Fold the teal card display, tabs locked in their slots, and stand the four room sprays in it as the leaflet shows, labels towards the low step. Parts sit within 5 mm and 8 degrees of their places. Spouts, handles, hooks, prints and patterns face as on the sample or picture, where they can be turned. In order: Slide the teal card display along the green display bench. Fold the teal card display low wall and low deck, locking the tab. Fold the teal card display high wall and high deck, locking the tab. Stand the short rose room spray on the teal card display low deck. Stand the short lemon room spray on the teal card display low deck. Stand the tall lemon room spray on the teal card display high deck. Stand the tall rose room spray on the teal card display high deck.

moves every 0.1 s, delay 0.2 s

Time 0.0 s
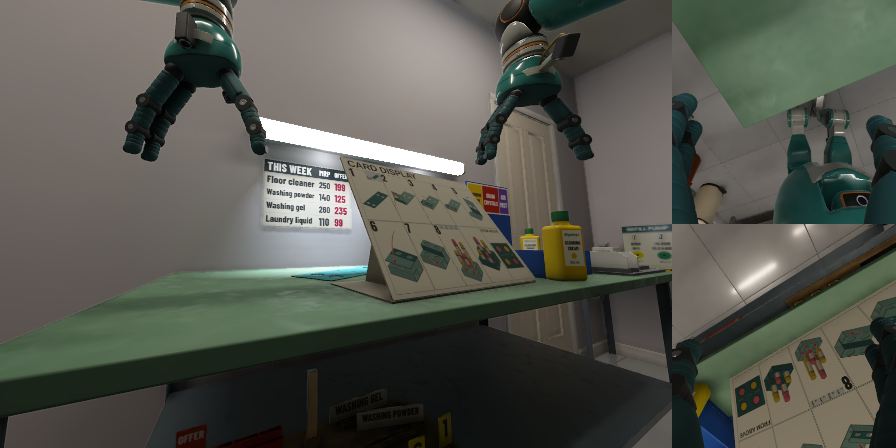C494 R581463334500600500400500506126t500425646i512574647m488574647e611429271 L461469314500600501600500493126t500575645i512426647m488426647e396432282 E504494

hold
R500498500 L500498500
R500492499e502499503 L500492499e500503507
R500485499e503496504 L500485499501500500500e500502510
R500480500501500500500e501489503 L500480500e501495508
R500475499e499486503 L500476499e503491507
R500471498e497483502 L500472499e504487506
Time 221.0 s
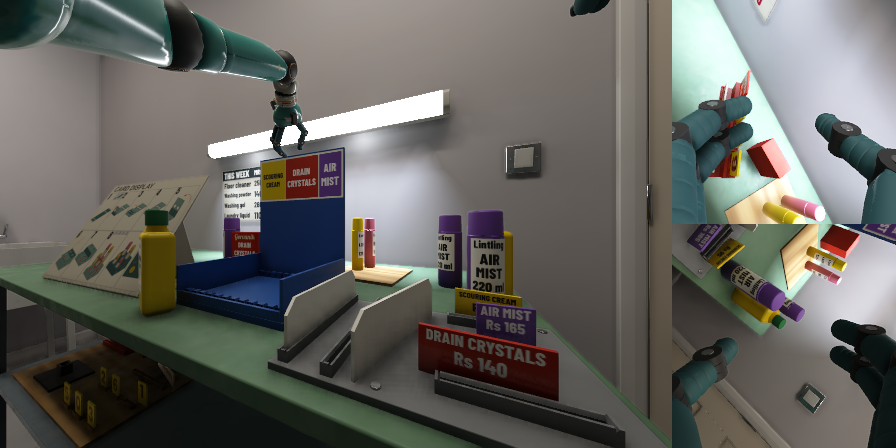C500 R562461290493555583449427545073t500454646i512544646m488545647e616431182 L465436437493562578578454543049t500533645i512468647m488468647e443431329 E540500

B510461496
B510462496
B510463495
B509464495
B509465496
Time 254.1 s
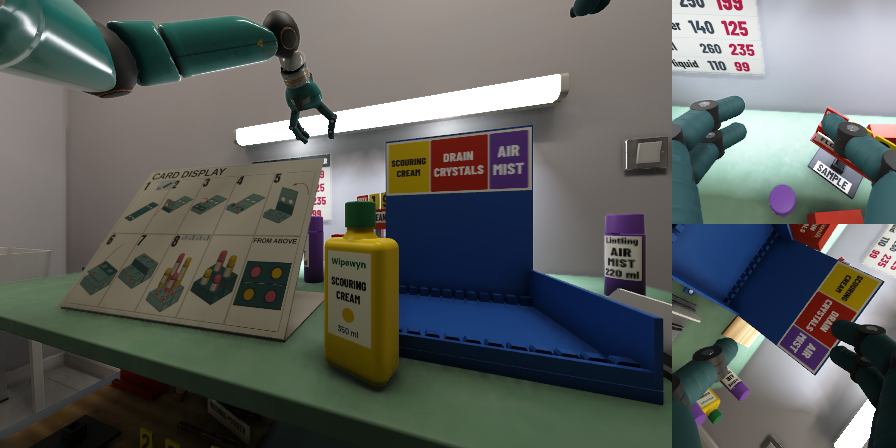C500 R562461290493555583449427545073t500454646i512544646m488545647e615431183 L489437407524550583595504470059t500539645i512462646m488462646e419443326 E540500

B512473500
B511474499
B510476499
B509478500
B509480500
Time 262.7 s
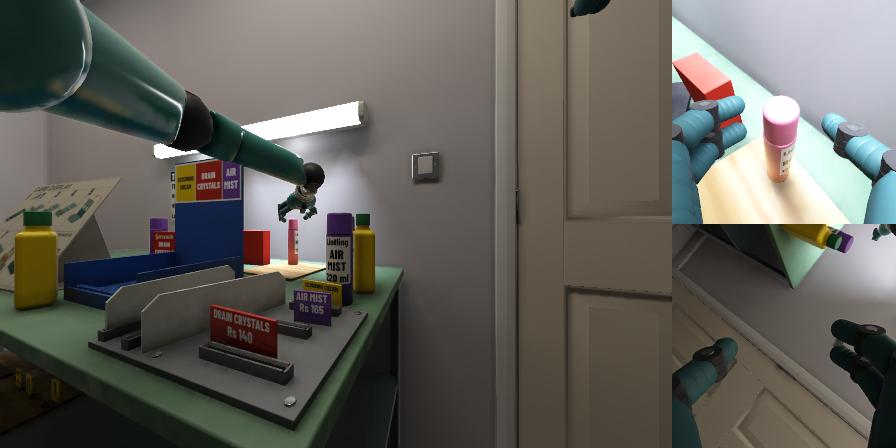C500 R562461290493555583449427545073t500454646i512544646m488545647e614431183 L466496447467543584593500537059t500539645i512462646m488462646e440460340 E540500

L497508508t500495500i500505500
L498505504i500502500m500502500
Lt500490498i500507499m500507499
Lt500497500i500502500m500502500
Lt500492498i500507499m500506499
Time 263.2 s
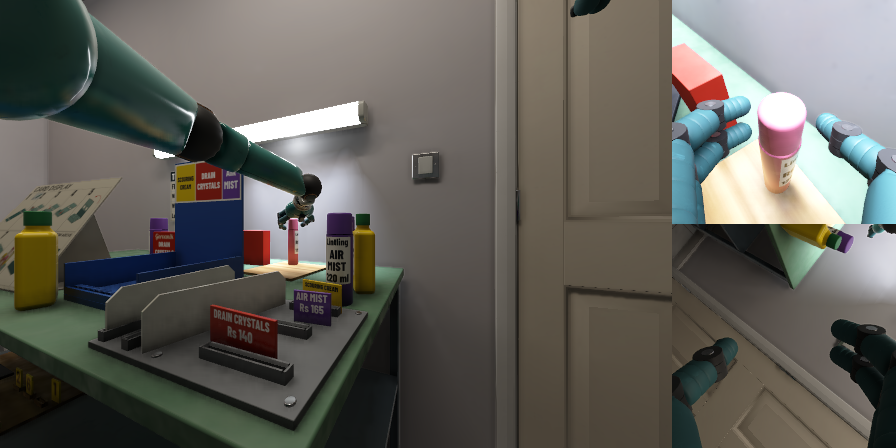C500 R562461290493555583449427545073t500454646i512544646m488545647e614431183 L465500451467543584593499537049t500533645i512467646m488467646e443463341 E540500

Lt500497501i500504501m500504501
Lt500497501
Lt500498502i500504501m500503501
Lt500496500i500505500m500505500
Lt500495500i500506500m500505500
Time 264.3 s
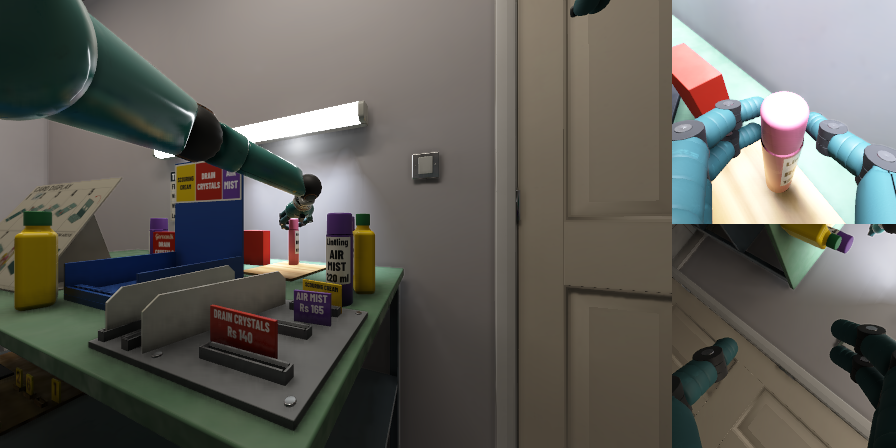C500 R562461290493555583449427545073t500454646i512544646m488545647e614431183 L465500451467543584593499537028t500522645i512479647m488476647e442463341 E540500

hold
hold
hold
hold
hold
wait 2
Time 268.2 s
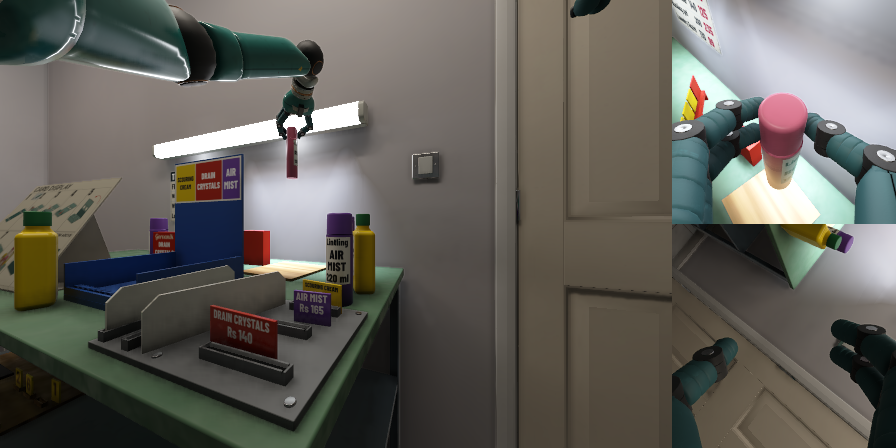C500 R562461290493555583449427545073t500454646i512544646m488545647e614431183 L467425433467543584593499537026t500521645i512479646m488476646e444435332 E540500

B496507499
B494511499
B493514498
B492516498
B490519498
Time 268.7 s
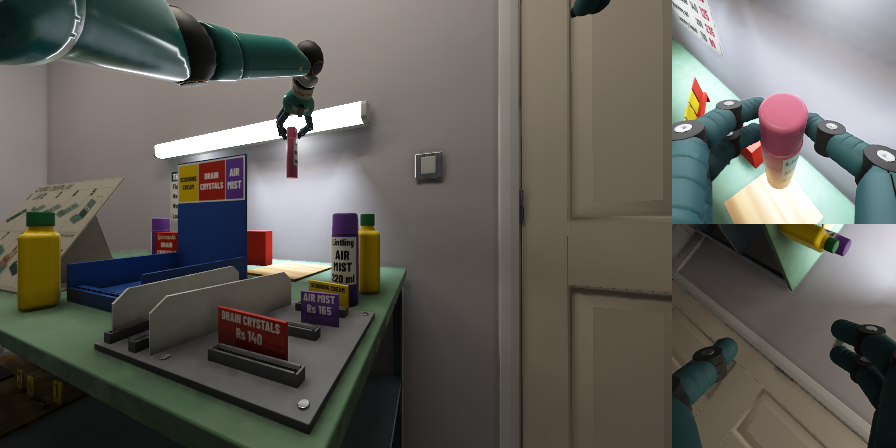C500 R562461290493555583449427545073t500454646i512544646m488545647e614431183 L467425433467543584593499537026t500521645i512480646m488477646e444435332 E540500

B489522497
B488524496
B486526496
B485529497
B485531496
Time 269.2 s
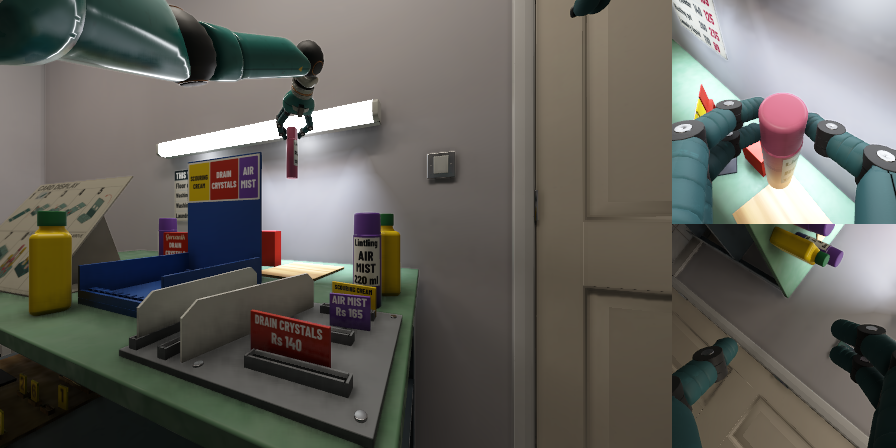C500 R562461290493555583449427545073t500454646i512544646m488545647e614431183 L467426433467543584593499537026t500521645i512480646m488477646e444435332 E540500

B484533496
B482534495
B481535495
B481537495
B481538495
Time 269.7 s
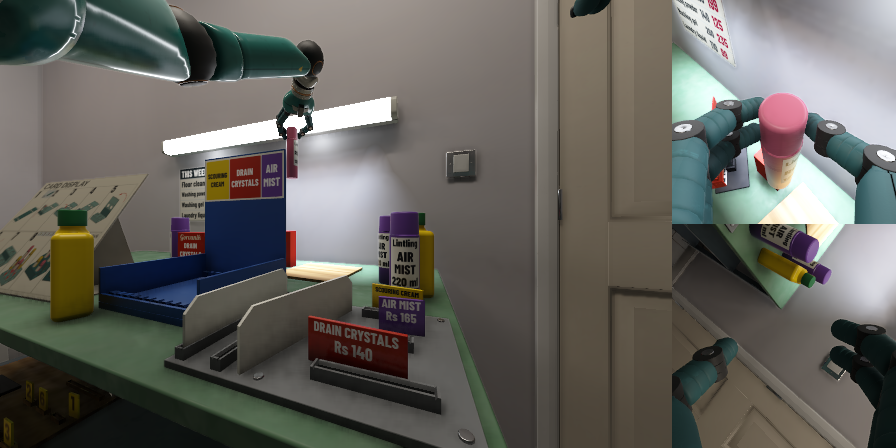C500 R562461290493555583449427545073t500454646i512544646m488545647e614431183 L467426433467543584593499537026t500521645i512480646m488477646e444435332 E540500

B481538495
B480539495
B480539495
B480539495
B480539495
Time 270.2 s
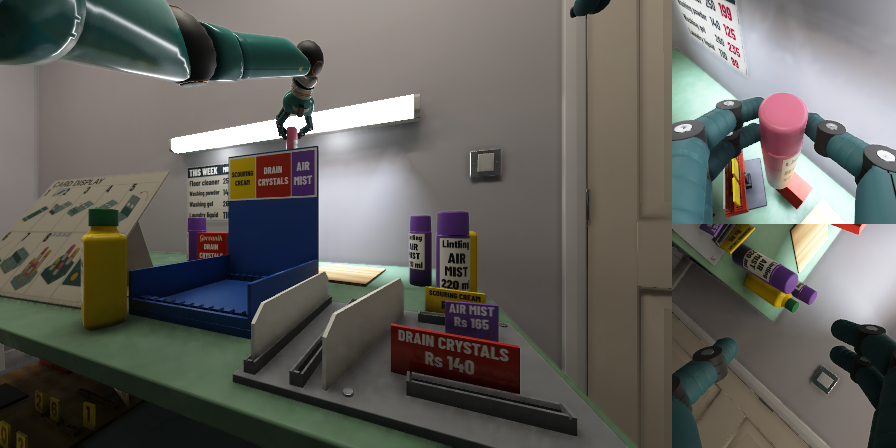C500 R562461290493555583449427545073t500454646i512544646m488545647e614431183 L467426433467543584593499537026t500521645i512480646m488477646e444435332 E540500

B480539495
B480538495
B481537495
B482536495
B482535495
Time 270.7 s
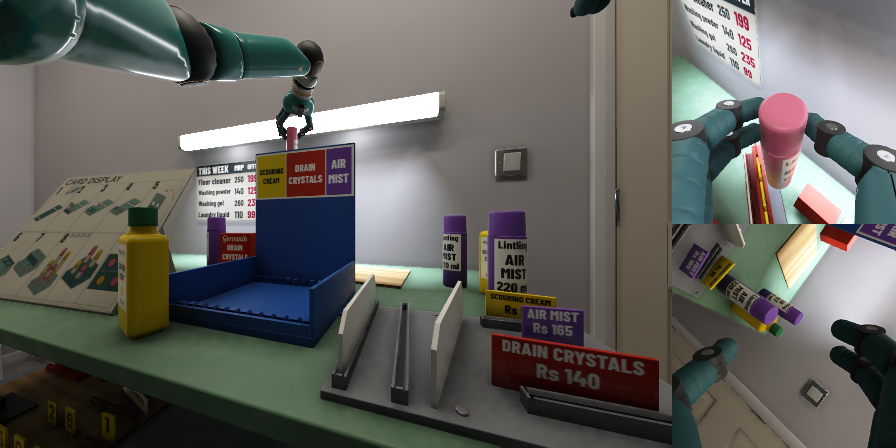C500 R562461290493555583449427545073t500454646i512544646m488545647e614431183 L467426433467543584593499537026t500521645i512480646m488477646e444435332 E540500

B483533496
B484531496
B485529496
B486527496
B487525497
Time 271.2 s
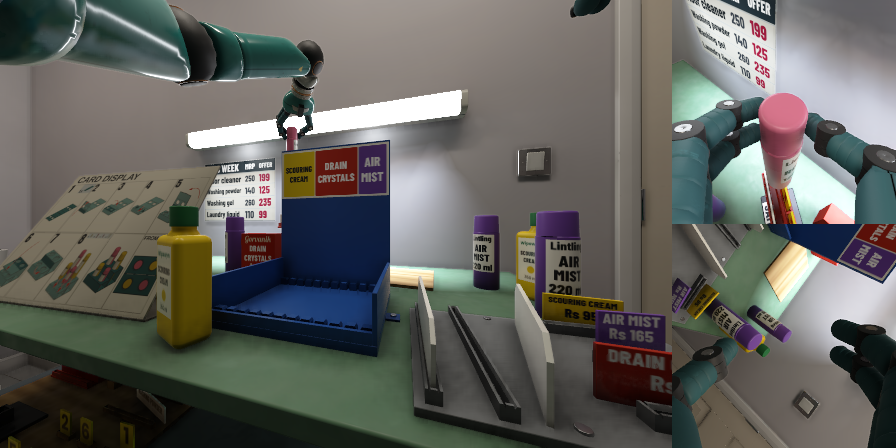C500 R562461290493555583449427545073t500454646i512544646m488545647e614431183 L467426433467543584593499537026t500521645i512480646m488477646e444435332 E540500

B489523497
B490520498
B491517498
B493514498
B495511498
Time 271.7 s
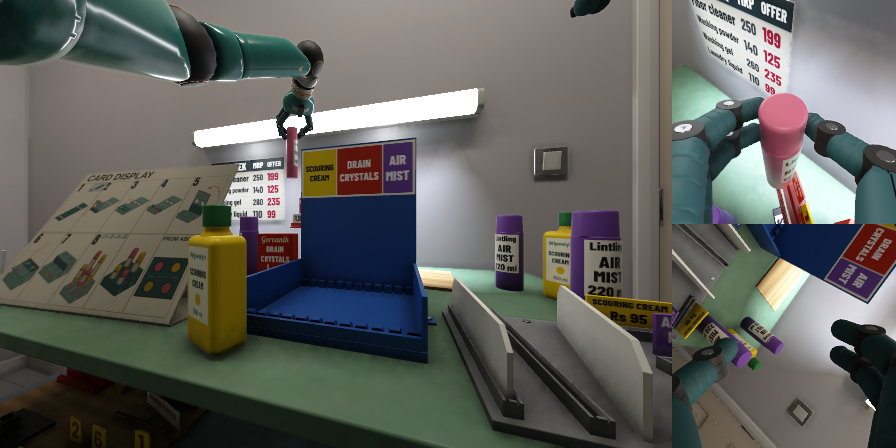C500 R562461290493556583449427545073t500454646i512544646m488545647e614431183 L467426433467543584593499537026t500521645i512480646m488477646e444435332 E540500

B496508499
B497505500
hold
B499501500
B499503500
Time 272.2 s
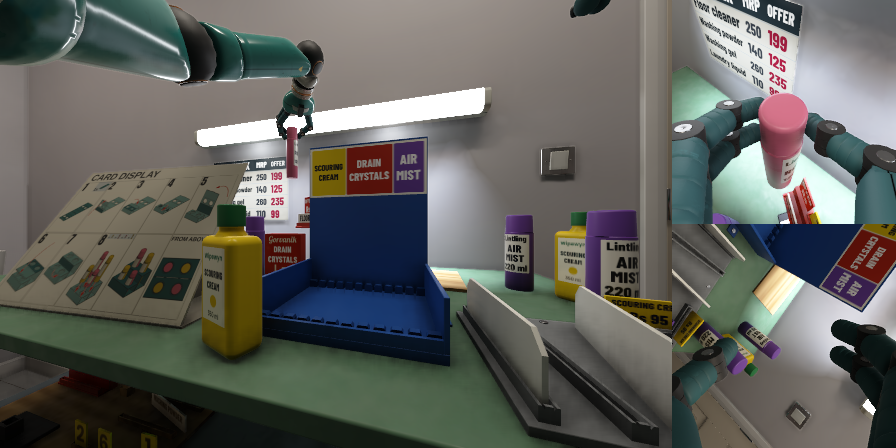C500 R562461290493556583449427545073t500454646i512544646m488545647e614431183 L467426433467543584593499537026t500521645i512480646m488477646e444435332 E540500

B498506500
B496508500
B495510500
B494513500
B493515500
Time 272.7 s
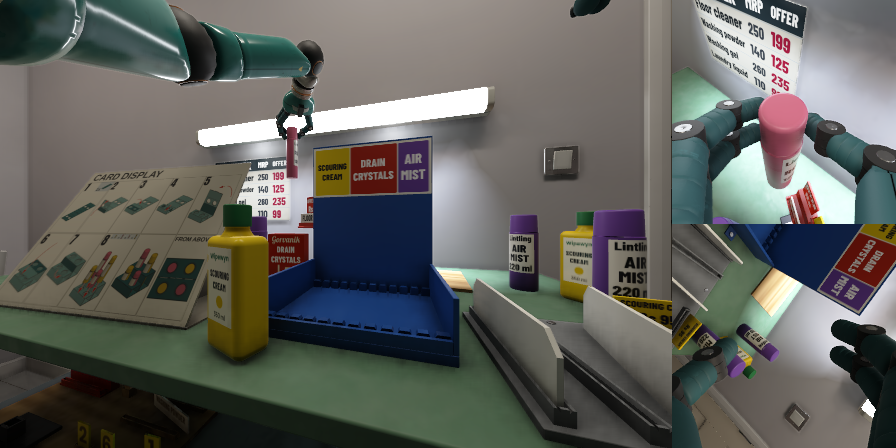C500 R562461290493555583449427545073t500454646i512544646m488545647e614431183 L467426433467543584593499537026t500521645i512480646m488477646e444435332 E540500

B492517500
B492519500
B491521500
B489523501
B488525501
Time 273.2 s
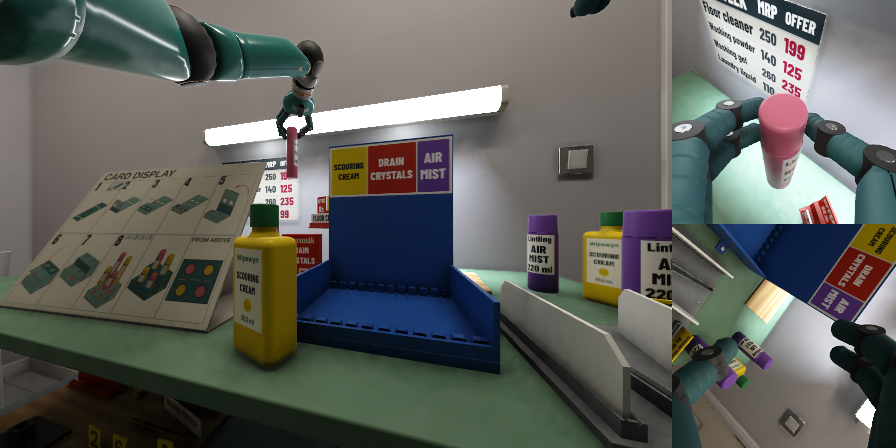C500 R562461290493555583449427545073t500454646i512544646m488545647e614431183 L467426433467543584593499537026t500521645i512480646m488477646e444435332 E540500

B488527500
B487529500
B486530501
B486532501
B485533500
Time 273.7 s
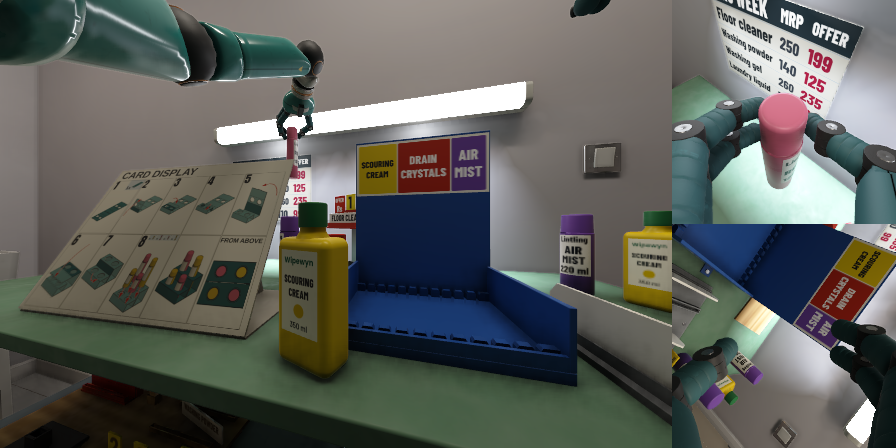C500 R562461290493556583449427545073t500454646i512544646m488545647e614431183 L467426433467543584593499537026t500521645i512480646m488477646e444435332 E540500

B485535500
B484536501
B483536501
B483537501
B483538500
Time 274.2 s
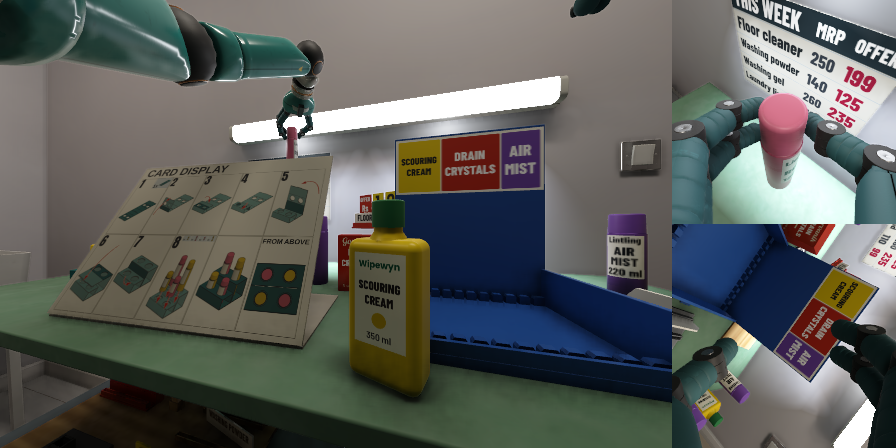C500 R562461290493556583449427545073t500454646i512544646m488545647e614431183 L467426433467543584593499537026t500521645i512480646m488477646e444435332 E540500

B483539500
B482540501
B482540501
B482540501
B482540500
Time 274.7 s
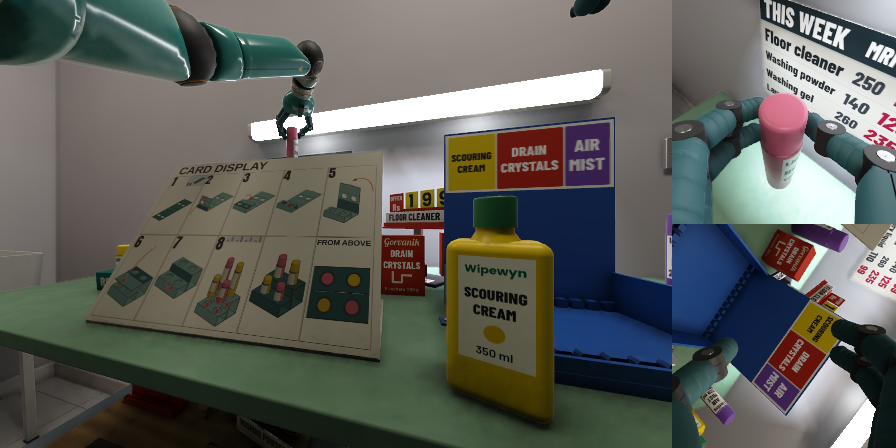C500 R562461290493555583449427545073t500454646i512544646m488545647e614431183 L467426433467543584593499537026t500521645i512480646m488477646e444435332 E540500

B482540500
B482539501
B482539501
B482539501
B483539500
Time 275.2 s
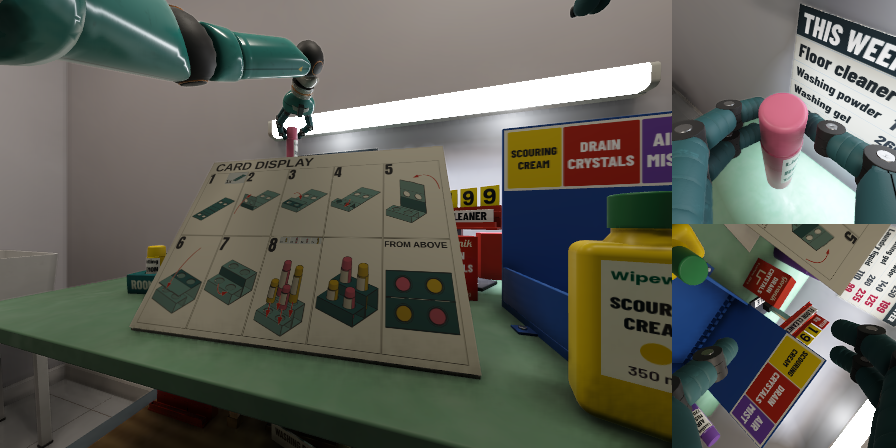C500 R562461290493556583449427545073t500454646i512544646m488545647e616431182 L467426433467543584593499537026t500521645i512480646m488477646e447435331 E540500

B483537501
B484536501
B484535501
B484534500
B485533500
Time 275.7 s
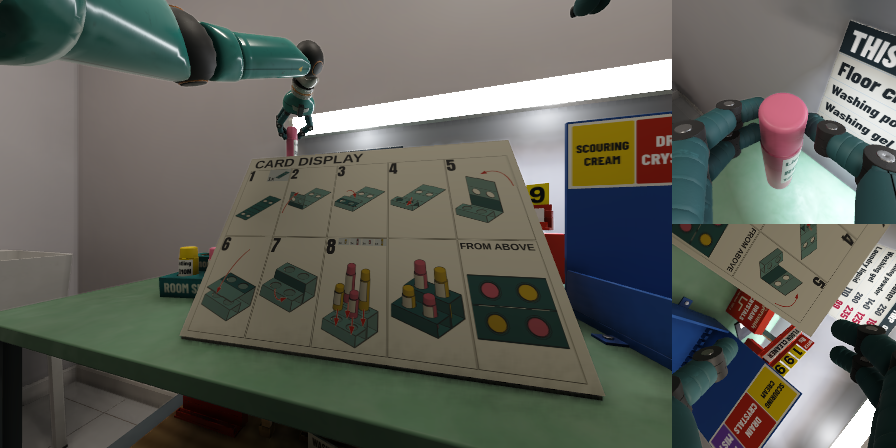C500 R562461290493555583449427545073t500454646i512544646m488545647e614431183 L467426433467543584593499537026t500521645i512480646m488477646e444435332 E540500

B486532500
B487530501
B487528501
B488526500
B489525500
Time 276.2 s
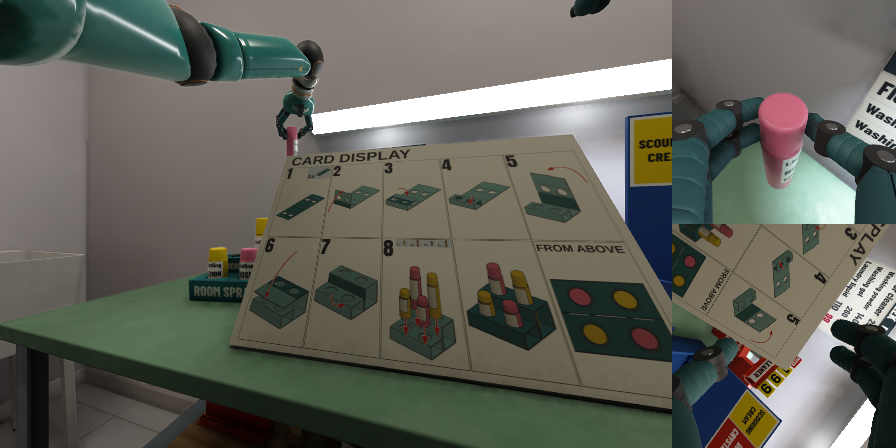C500 R562461290493556583449427545073t500454646i512544646m488545647e614431183 L467426433467543584593499537026t500521645i512480646m488477646e444435332 E540500

B490523500
B490521501
B491519501
Lt500479492 B493517500
B494515500
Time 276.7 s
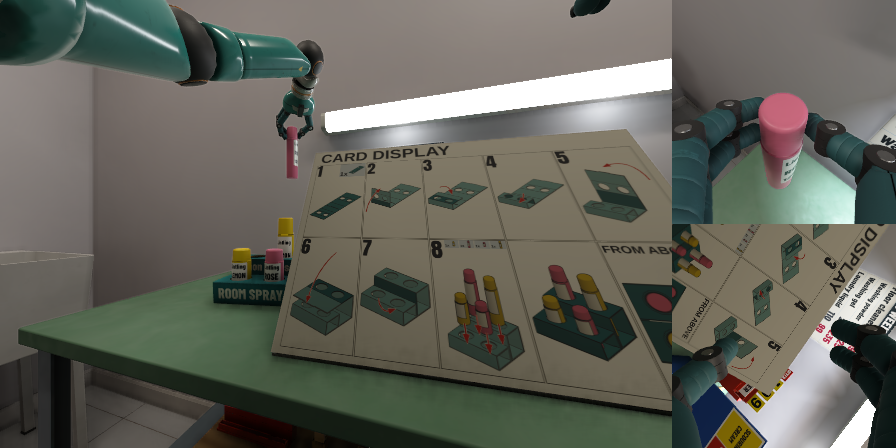C500 R562461290493556583449427545073t500454646i512544646m488545647e614431183 L467426433467543584593499537026t500521645i512480646m488477646e444435332 E540500

B494512500
B495510500
B497507500
B498505500
hold
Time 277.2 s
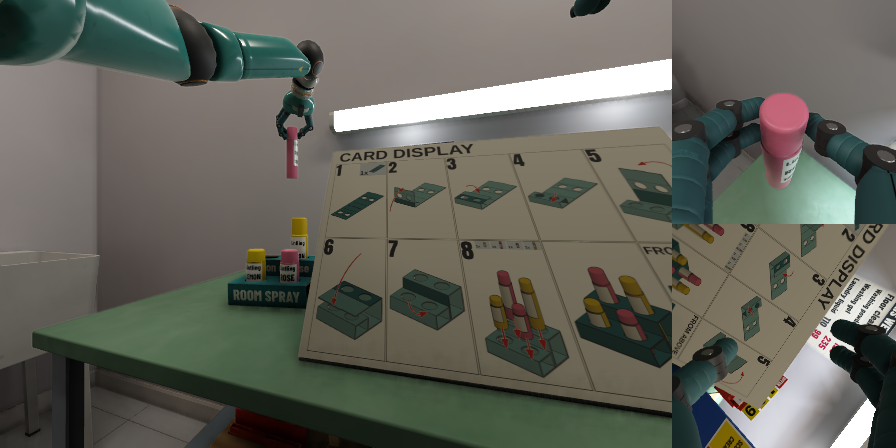C500 R562461290493555583449427545073t500454646i512544646m488545647e614431183 L467426433467543584593499537026t500522645i512480646m488477646e445435332 E540500

hold
hold
L500491499
L500481499
L500467496500504500500
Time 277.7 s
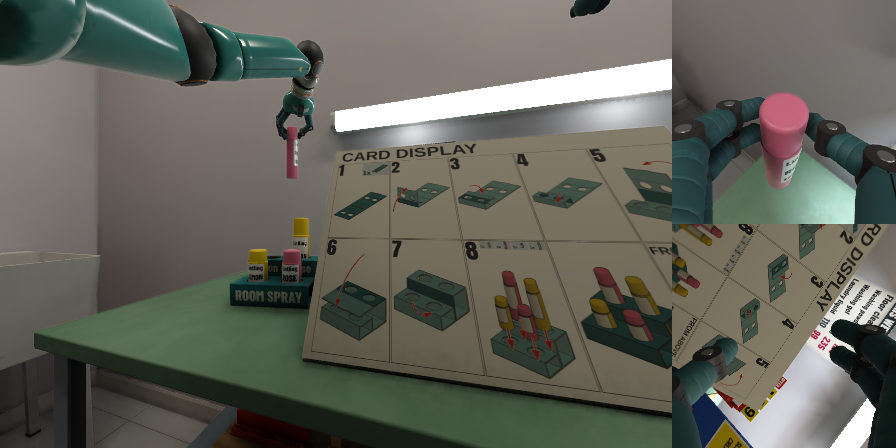C500 R562461290493555583449427545073t500454646i512544646m488545647e614431183 L467424433467543584593499537026t500522645i512480646m488477646e445435332 E540500

L499457492500508500500
L498458488500512500500
L498465487500516500500
L497472486500518500500
L498476484500519500500
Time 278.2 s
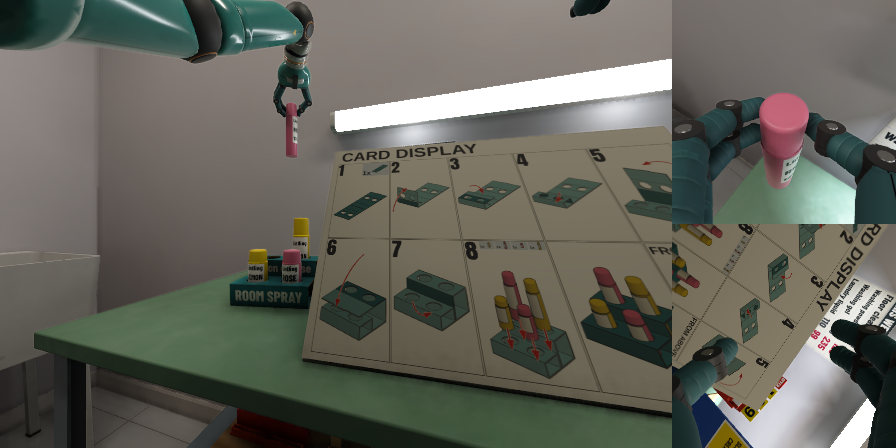C500 R562461290493555583449427545073t500454646i512544646m488545647e614431183 L466405428482544588598499520026t500522645i512480646m488477646e446427328 E540500

L498481481500519500500
L498485479500519500500
L497490478500518500500e477508499
L497494477500518500500e480512502
L497499477499519500500e478512499
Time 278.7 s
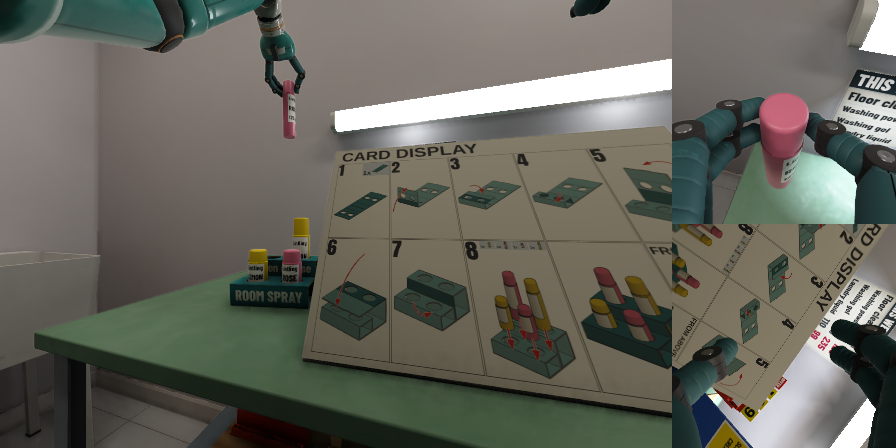C500 R562461290493555583449427545073t500454646i512544646m488545647e614431183 L466395418514543589599500485026t500522645i512480646m488477646e434428325 E540500

L498504476499519500500
L498508475500518500500
L498513475499518500500
L498518475499519500500
L498523476499519500500
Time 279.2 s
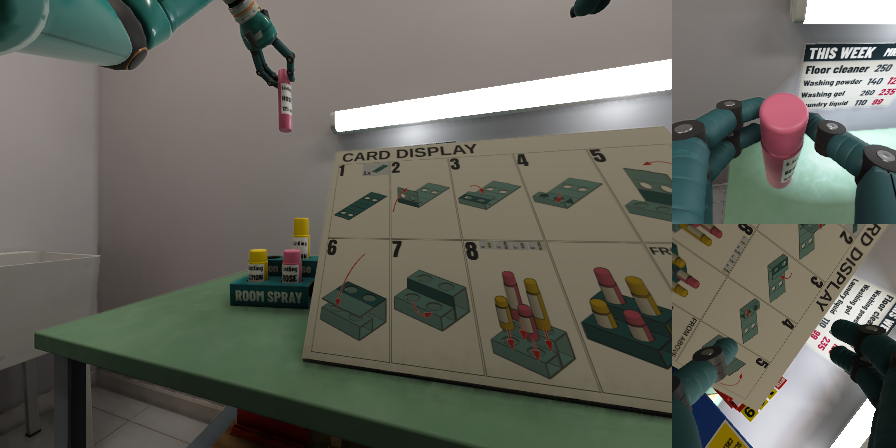C500 R562461290493555583449427545073t500454646i512544646m488545647e614431183 L465398404543544579588500452026t500522645i512480646m488477646e420436324 E540500

L498527476499519500500
L498532477499519500500
L498537478500519500500
L498542480499519500500
L498546482499519500500
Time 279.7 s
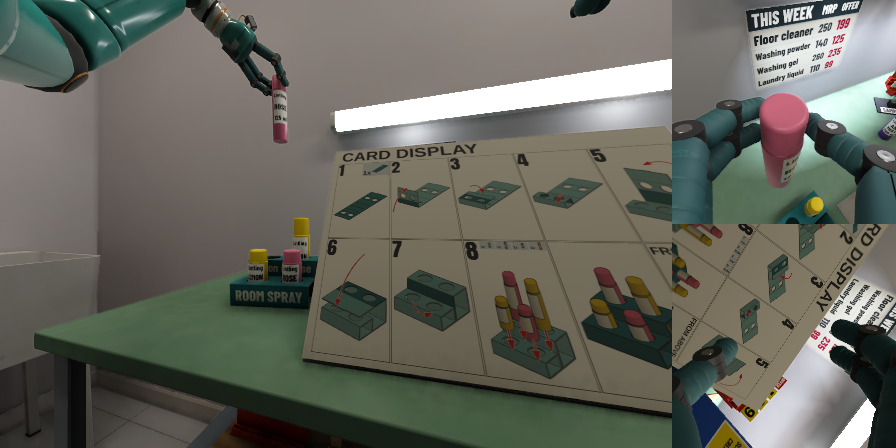C500 R562461290493555583449427545073t500454646i512544646m488545647e614431183 L465414391567544559566500425026t500522645i512480646m488477646e402448317 E540500

L499550483499518500500e476520480
L499552486499517500500e481521484
L499552488500516500500e485517486
L499552491500515501500e488514487
L499553492499513501500
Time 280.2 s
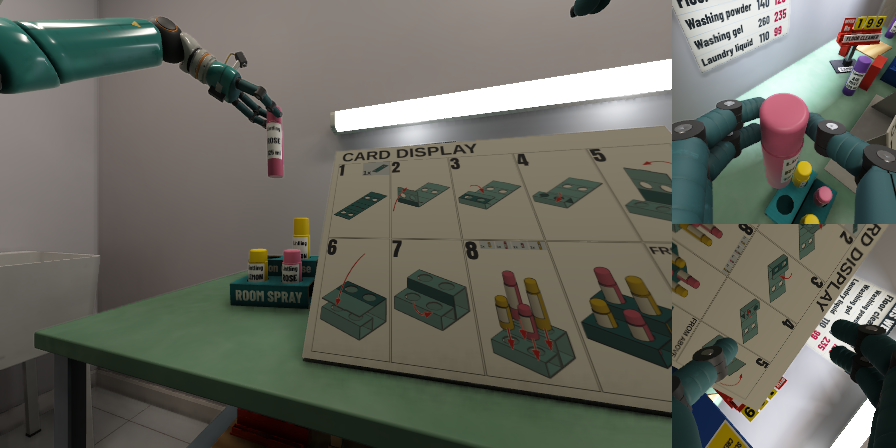C500 R562461290493555583449427545073t500454646i512544646m488545647e614431183 L465441382583545534538500408026t500522645i512480646m488477646e390458306 E540500

L499552493499508500500
L499553495500503500500
L500551496e491514487
L500546497e494515492
L500533499e496509494
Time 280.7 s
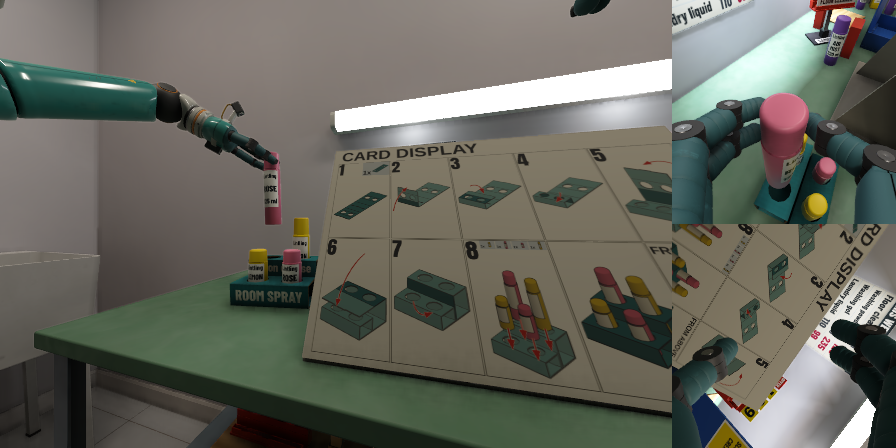C500 R562461290493555583449427545073t500454646i512544646m488545647e614431183 L465469378586545523526500403026t500522645i512480646m488477646e385465299 E540500

L500519500
L500509499
hold
L499500500
hold
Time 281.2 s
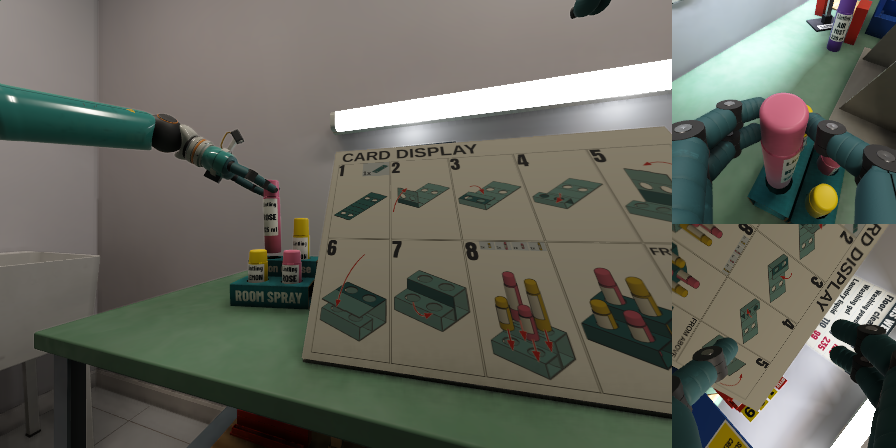C500 R562461290493556583449427545073t500454646i512544646m488545647e614431183 L465480378586545523526500403026t500522645i512480646m488477646e383468297 E540500

hold
L501502500499500501500
L501504500
L500505500499500502500
L500505500
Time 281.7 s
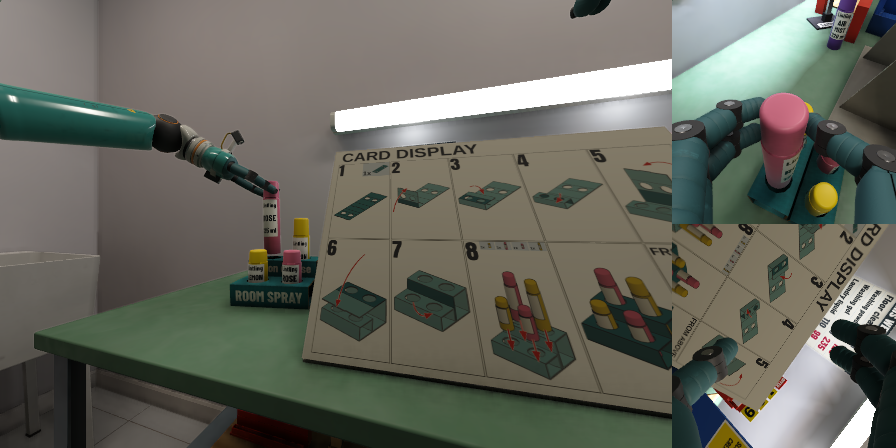C500 R562461290493555583449427545073t500454646i512544646m488545647e614431183 L465481378586546523526500403026t500522645i512480646m488477646e383468297 E540500

L501505500
L500505500
L500505500
L500504500
hold
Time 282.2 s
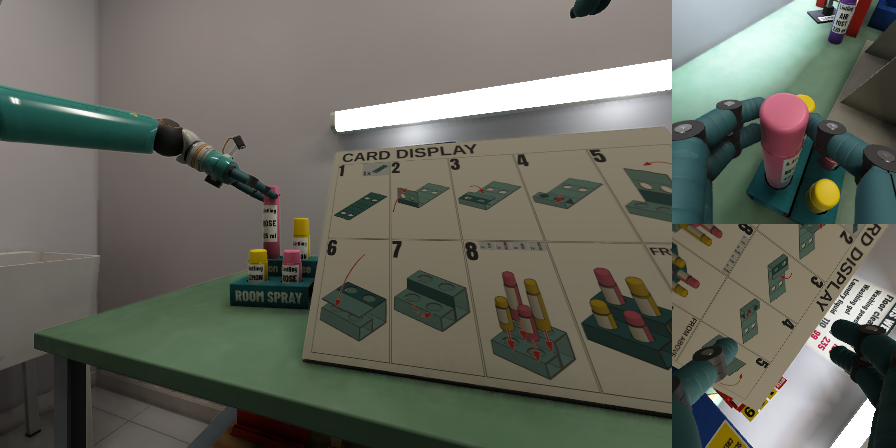C500 R562461290493555583449427545073t500454646i512544646m488545647e614431183 L465484378585548523526499403026t500522645i512480646m488477646e383468297 E540500

hold
hold
L500507500
L500516500
L500523500
L500526501
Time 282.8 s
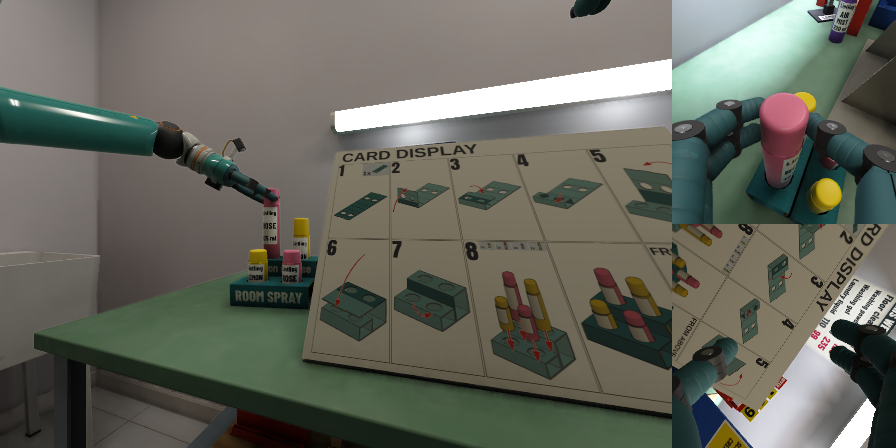C500 R562461290493555583449427545073t500454646i512544646m488545647e614431183 L465487378585548523526500403026t500522645i512480646m488477646e383469297 E540500

L500527500
L500524500e500508500
L500517500e500507500
L499510500
hold
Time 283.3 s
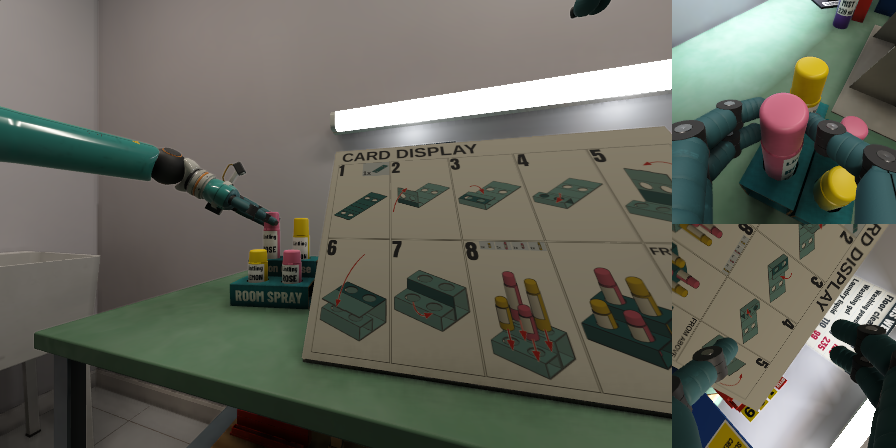C500 R562461290493556583449427545073t500454646i512544646m488545647e614431183 L465500378585548523526499403026t500522645i512480646m488477646e383472297 E540500

L500501500t500483494i500512496m500515495
Lt500494499i500504499m500505499
Lt500501500i500499500m500499500
Lt500502500i500498500m500498500
Lt500503499i500497500m500497500
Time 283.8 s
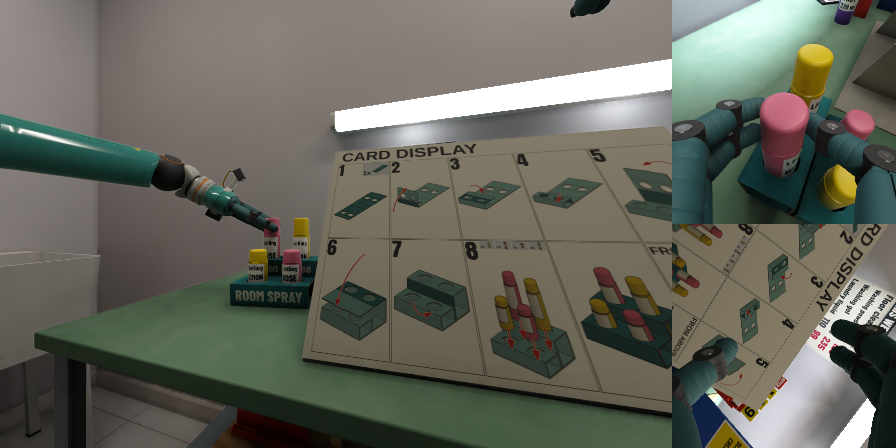C500 R562461290493555583449427545073t500454646i512544646m488545647e614431183 L465501378585548523526500403028t500523646i512480646m488477646e383472297 E540500

Lt500503500i500496500m500496500
Lt500512500i500487500m500488500
Lt500513500i500486500
hold
Li500494500m500496500
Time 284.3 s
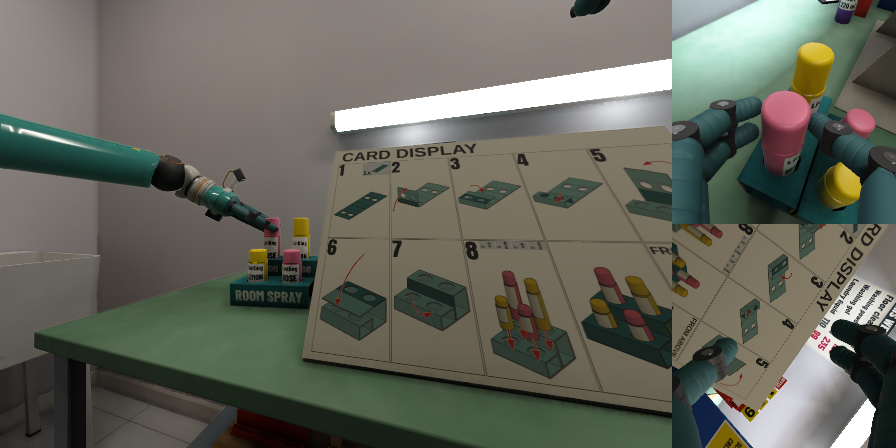C500 R562461290493555583449427545073t500454646i512544646m488545647e614431183 L465502378585548523526500403045t500532646i512471647m488468647e383472297 E540500

hold
hold
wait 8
L505493500
L510484501
L517473502
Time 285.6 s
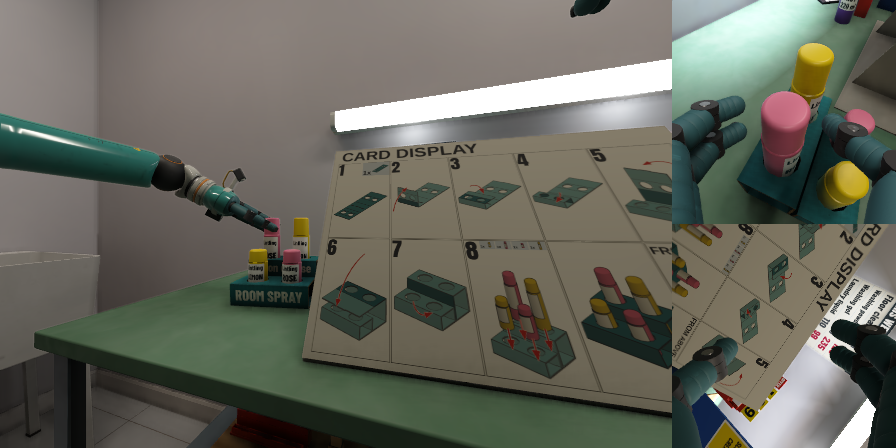C500 R562461290493555583449427545073t500454646i512544646m488545647e614431183 L465501378585548523526499403059t500539645i512462647m488462646e383471297 E540500

L521466503
L523463503
L523464502
L517474501
L511483501
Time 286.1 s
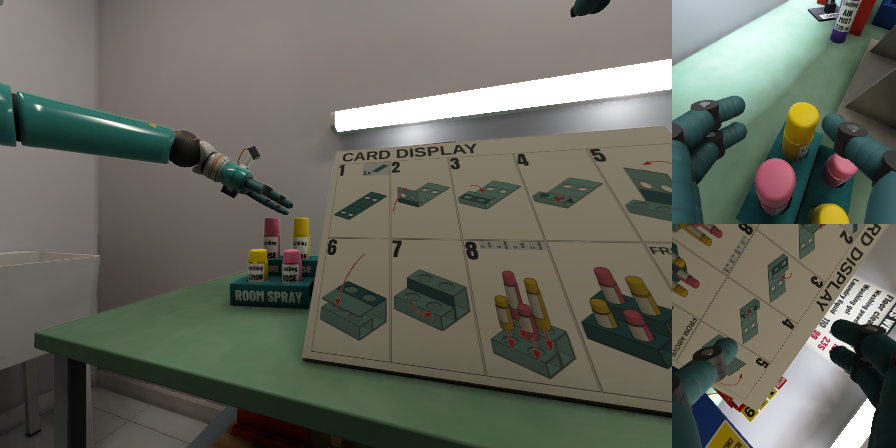C500 R562461290493555583449427545073t500454646i512544646m488545647e614431183 L475485379585548523526500403059t500539645i512462647m488462646e387464303 E540500

L504492501500500500500
hold
L500500500
L500500500e500504501
hold
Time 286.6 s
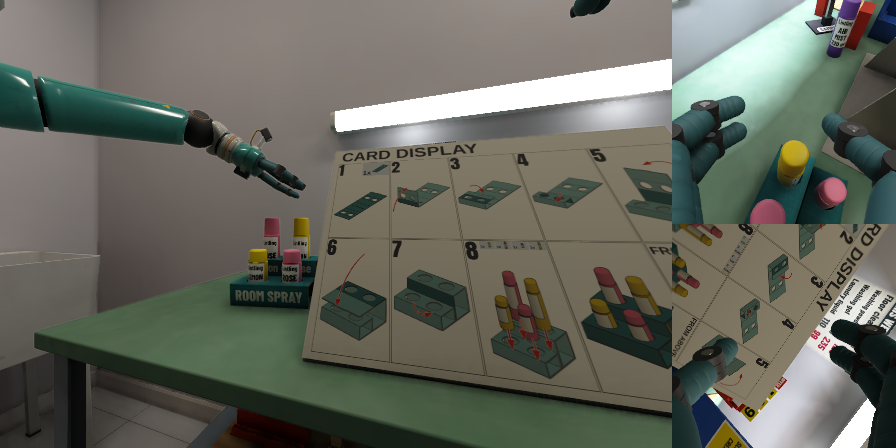C500 R562461290493555583449427545073t500454646i512544646m488545647e614431183 L479478380585548523526499403059t500539645i512462647m488462646e388462305 E540500

hold
hold
hold
hold
hold
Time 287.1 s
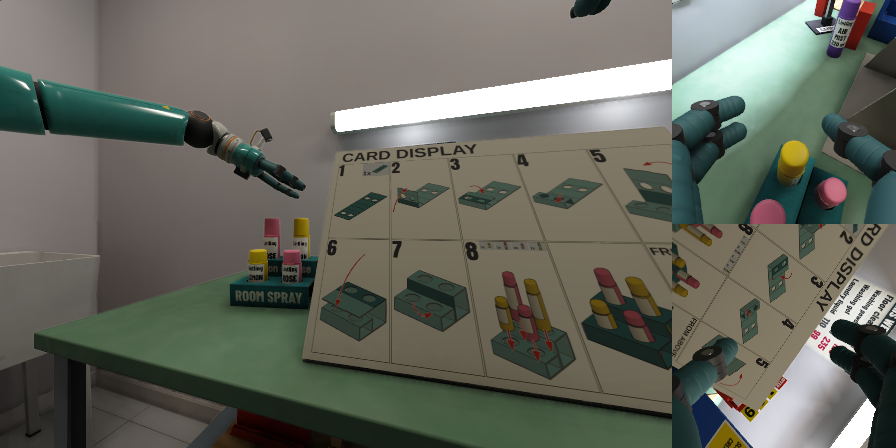C500 R562461290493555583449427545073t500454646i512544646m488545647e614431183 L479479380585548523526499403059t500539645i512462647m488462646e388463305 E540500

hold
hold
hold
hold
hold
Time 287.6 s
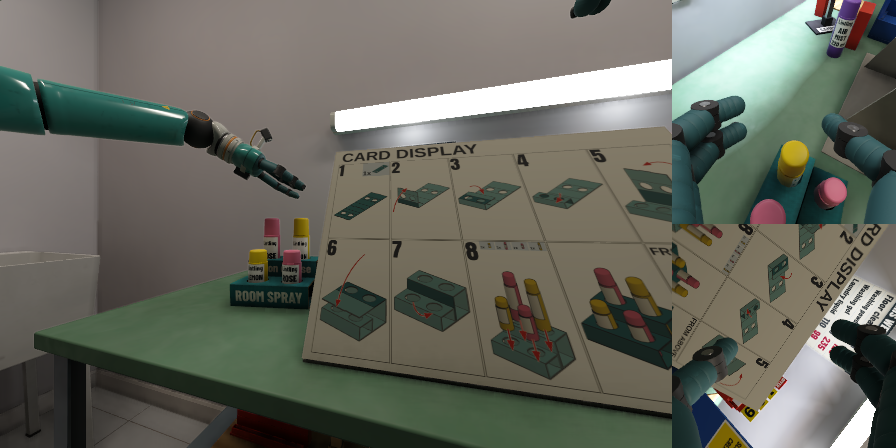C500 R562461290493555583449427545073t500454646i512544646m488545647e614431183 L479479380585548523526499403059t500539645i512462647m488462646e388463305 E540500

done
